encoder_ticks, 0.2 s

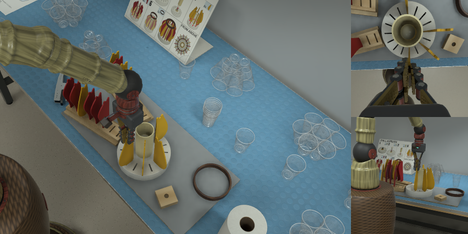R joints -1 3 32 102 0 43 -18, 521 11 1055, 0 0 -100, 31 -95 0, 3. Torso joints 291. Base. Camera 293 -598 2096, 32 49 -81, 90 -44 9
2037,2079,2410,3208,2053,2539,1848,3,291,0,0,2048

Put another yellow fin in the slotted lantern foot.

2034,2087,2413,3205,2045,2537,1856,0,291,0,0,2048
